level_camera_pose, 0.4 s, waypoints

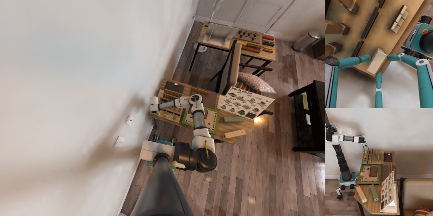R -78 1167 400, 0 100 0, -34 0 -94, 46, tips 0 -29 200, 26 14 200, -26 14 200. Base. Camera 1213, 0 93 36, 100 0 0
R481792350500600500466500406046t500500500i500500500m500500500 B500500500

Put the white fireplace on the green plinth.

R481796351500600500467500406023t500513498i486492497m514493497 B500501500
